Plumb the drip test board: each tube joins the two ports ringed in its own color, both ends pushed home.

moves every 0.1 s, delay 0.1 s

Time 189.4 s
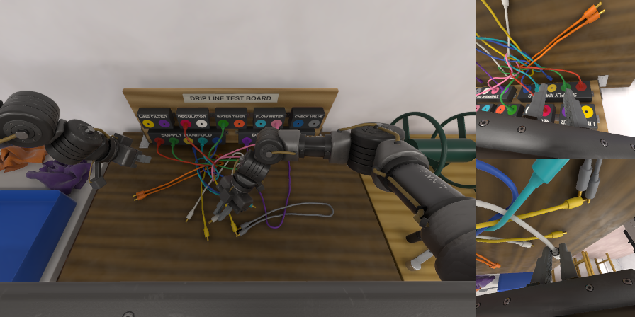C555 R485661308448578465556500417014e576590321 L427629344522587545410501544028e355557290 E500554

R542492507499521502500e564502479
R541496509499521502500e558501476
R540497510499521502500
R540497510499521502500
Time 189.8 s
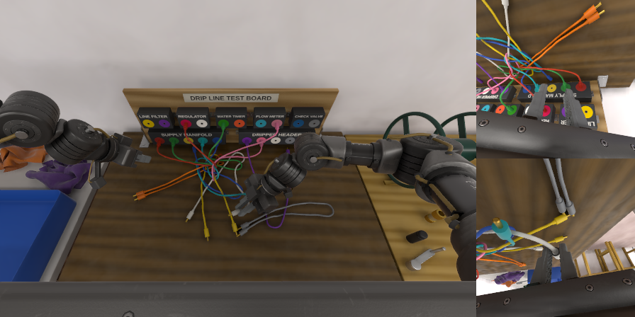C555 R504658312438576482528500404014e606591310 L427629344523587545410501544028e356557290 E500554

R539498510499521502500
R538498511500522502500
R536499512500521502500
R533499514500521502500
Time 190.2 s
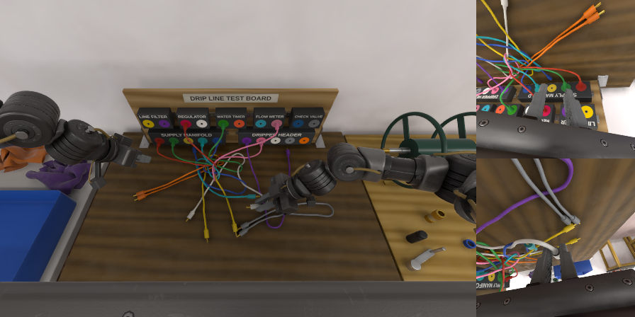C555 R518657316433574500500500400014e623592298 L427629344522587545410501544028e355557290 E500554

R529500517500521502500
R525501520501522501500
R522502522501522501500
R520502523501522500500e512500486
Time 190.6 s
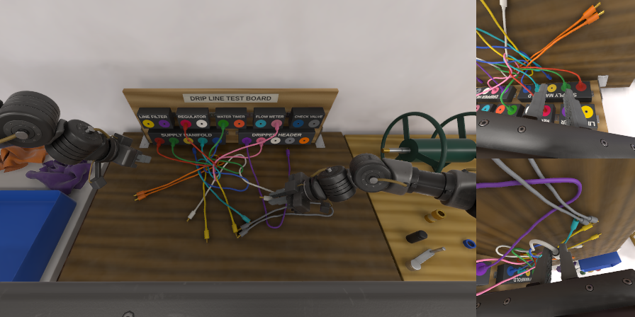C555 R528657323434573519472500404014e631592288 L427629344522587545410501544028e355557290 E500554

R519503524500521500500
R519503524500521500500
R520503524500522501500
R520503524501522500500
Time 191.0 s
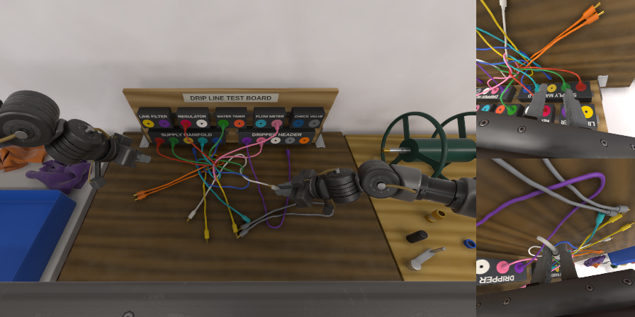C555 R536658332441572537446500416014e634592284 L427629344522587545410501544028e356557290 E500554

R519503523501522500500
R519502524501521500500
R518503524501521500500
R516503526501522500500
